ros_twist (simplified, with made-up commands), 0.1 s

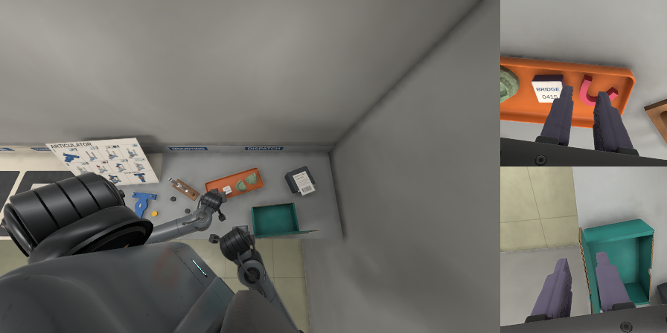R 161 27 225, 8 -7 -99, 67 74 0, 30. L 210 266 66, 17 22 -96, -81 58 0, 26. Base. Camera 201 37 952, 26 23 -94, 67 -74 0

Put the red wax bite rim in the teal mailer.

right_twist: {linear: {x: 0.000, y: 0.000, z: 0.000}, angular: {x: 0.00, y: 0.00, z: 0.00}}
right_gripper: {position: 0.030}
left_twist: {linear: {x: 0.006, y: 0.031, z: -0.001}, angular: {x: 0.00, y: 0.00, z: -0.23}}
left_gripper: {position: 0.023}
cmd_vel: {linear: {x: 0.000, y: 0.000}, angular: {z: 0.00}}
